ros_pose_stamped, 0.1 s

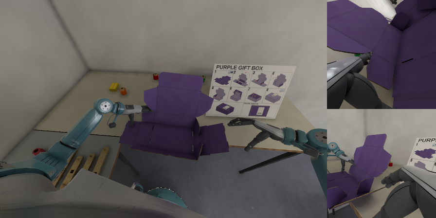R 456 -231 889, -30 65 -69, 73 63 27, 96, tips 15 -12 123, 21 105 124, 5 106 126. L 466 259 804, 15 -16 -98, -66 72 -22, 96, tips 24 17 120, 35 -144 95, 4 -154 102. Base. Head 17 50. Camera 149 22 1335, 61 19 -77, 30 -96 0
right_pose: {position: {x: 0.4563, y: -0.2305, z: 0.8890}, orientation: {x: -0.337, y: -0.856, z: -0.269, w: 0.283}}
right_gripper: {position: 0.0960}
right_thumb: {thumb_x: 0.0154, thumb_y: -0.0122, thumb_z: 0.1227}
right_index: {index_x: 0.0211, index_y: 0.1050, index_z: 0.1245}
right_middle: {middle_x: 0.0045, middle_y: 0.1064, middle_z: 0.1256}
left_pose: {position: {x: 0.4662, y: 0.2588, z: 0.8039}, orientation: {x: -0.360, y: 0.926, z: -0.104, w: 0.039}}
left_gripper: {position: 0.0960}
left_thumb: {thumb_x: 0.0242, thumb_y: 0.0167, thumb_z: 0.1204}
left_index: {index_x: 0.0346, index_y: -0.1439, index_z: 0.0954}
left_middle: {middle_x: 0.0043, middle_y: -0.1535, middle_z: 0.1018}
base: {forward: 0.0000, left: 0.0000, turn_left: 0.000}
head: {pan: 0.300, tilt: 0.873}

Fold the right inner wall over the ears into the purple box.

right_pose: {position: {x: 0.4557, y: -0.2317, z: 0.8780}, orientation: {x: -0.353, y: -0.837, z: -0.274, w: 0.317}}
right_thumb: {thumb_x: 0.0154, thumb_y: -0.0121, thumb_z: 0.1227}
right_index: {index_x: 0.0211, index_y: 0.1063, index_z: 0.1243}
right_middle: {middle_x: 0.0044, middle_y: 0.1058, middle_z: 0.1257}
left_pose: {position: {x: 0.4653, y: 0.2576, z: 0.7935}, orientation: {x: -0.352, y: 0.928, z: -0.117, w: 0.046}}
left_thumb: {thumb_x: 0.0208, thumb_y: 0.0111, thumb_z: 0.1232}
left_index: {index_x: 0.0366, index_y: -0.1439, index_z: 0.0950}
left_middle: {middle_x: 0.0044, middle_y: -0.1528, middle_z: 0.1026}
base: {forward: -0.0001, left: 0.0000, turn_left: 0.000}
